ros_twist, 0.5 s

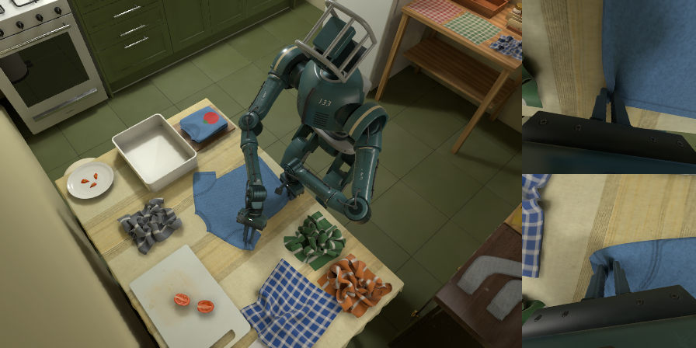R 574 178 778, 44 30 -85, 49 -87 -5, 16. L 307 124 774, -1 1 -100, -8 -100 -1, 9. Base. Camera 952 732 2180, -36 -45 -82, -79 61 1

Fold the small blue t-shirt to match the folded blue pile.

right_twist: {linear: {x: 0.001, y: 0.001, z: -0.001}, angular: {x: 0.01, y: 0.01, z: 0.00}}
right_gripper: {position: 0.004}
left_twist: {linear: {x: -0.002, y: 0.000, z: 0.000}, angular: {x: 0.00, y: 0.00, z: 0.01}}
left_gripper: {position: 0.002}
cmd_vel: {linear: {x: 0.000, y: 0.000}, angular: {z: 0.000}}
